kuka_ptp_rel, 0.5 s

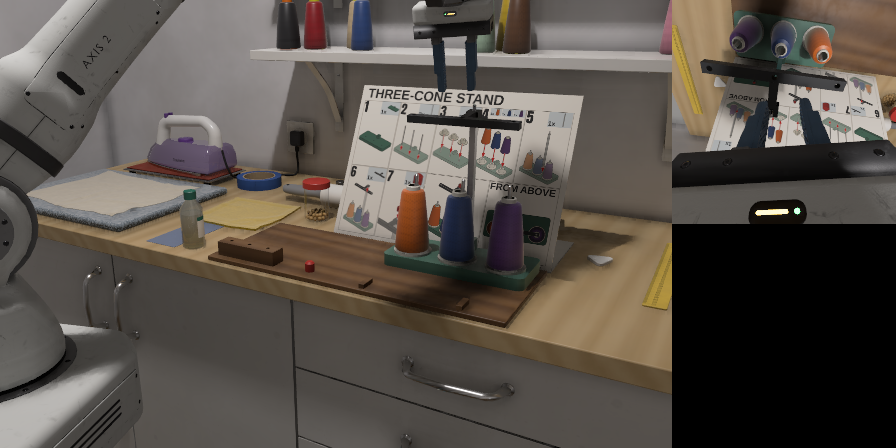R joints 40 38 57 3 75 144, 596 -429 312, 17 -8 -98, 8 99 -6, 33. Torso joints 564. Camera -449 -511 421, 92 24 -31, 25 -97 -1

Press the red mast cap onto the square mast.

PTP_REL {A1 -3.19, A2 -12.05, A3 25.43, A4 -2.36, A5 -15.59, A6 -38.10}
